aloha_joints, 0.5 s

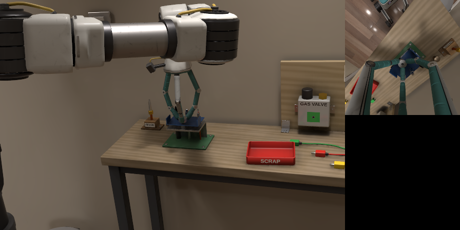R joints 81 40 -85 81 -98 88 -165, 584 -168 97, 0 0 -100, 90 44 0, 19, tips 0 -16 199, 14 8 199, -13 8 199. Torso joints 419. Base. Camera -429 -867 597, 75 55 -37, 55 -83 -10
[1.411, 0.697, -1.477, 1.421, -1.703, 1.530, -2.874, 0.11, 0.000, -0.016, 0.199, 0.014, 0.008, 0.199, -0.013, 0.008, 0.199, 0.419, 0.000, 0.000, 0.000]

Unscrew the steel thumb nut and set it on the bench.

[1.422, 0.698, -1.483, 1.424, -1.695, 1.533, -2.742, 0.12, 0.000, -0.018, 0.199, 0.015, 0.009, 0.200, -0.015, 0.009, 0.200, 0.420, 0.000, 0.000, 0.000]
